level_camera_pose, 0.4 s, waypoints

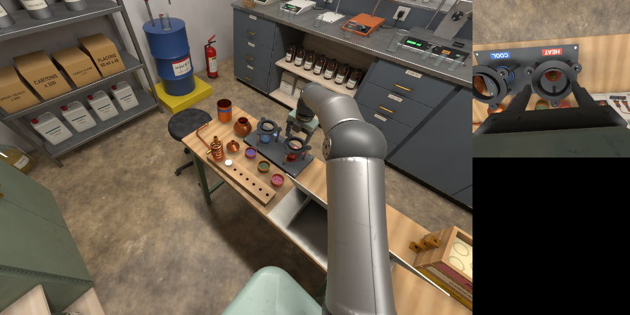R 257 621 574, 1 100 2, 72 1 -70, 79. Base. Head 46 53. Camera 765, 0 80 60, 100 0 0
R564655393501600502572501430079 B500500500 E500500

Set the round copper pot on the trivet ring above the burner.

R549649406508598521583505444070 B500499500
